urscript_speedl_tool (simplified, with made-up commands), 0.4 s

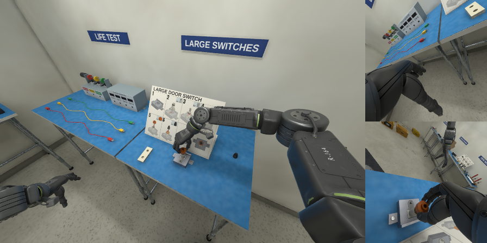R -3 483 353, -1 100 0, -94 -1 -34, 23, tips 13 20 104, 19 57 105, 5 55 105, -9 36 47, -18 35 43. L -453 531 190, 0 100 -1, 17 -1 -99, 81, tips 13 10 103, 18 -89 104, 3 -90 105, -11 -90 102, -24 -88 86. Base. Head -10 40. Camera 566, 0 65 76, 100 1 0

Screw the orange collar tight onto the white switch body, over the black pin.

right: speedl(in_tool([0.000, -0.002, 0.026, 0.00, 0.00, 0.00]), a=5)
right: rq_move(228)
right: set_thumb([0.000, 0.000, 0.000])
right: set_index([0.000, 0.000, 0.000])
right: set_middle([0.000, 0.000, 0.000])
right: set_ring([0.000, 0.000, 0.000])
right: set_little([0.000, 0.000, 0.000])
left: speedl(in_tool([0.000, 0.000, 0.000, 0.00, 0.00, 0.00]), a=5)
left: rq_move(0)
left: set_thumb([0.000, 0.000, 0.000])
left: set_index([0.000, 0.000, 0.000])
left: set_middle([0.000, 0.000, 0.000])
left: set_ring([0.000, 0.000, 0.000])
left: set_little([0.000, 0.000, 0.000])
set_base([0.000, 0.000, 0.000])
set_head([0.00, 0.00])
